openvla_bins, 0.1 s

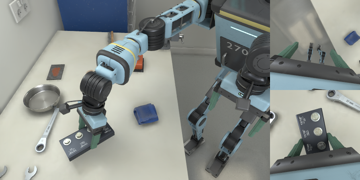R -163 157 688, -25 81 54, -59 -57 58, 81. L 266 77 550, -1 72 70, -67 -52 52, 110. Camera 662, 1 -72 -70

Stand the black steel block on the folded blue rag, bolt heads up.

128 128 128 128 128 128 164 128 128 128 128 128 128 255
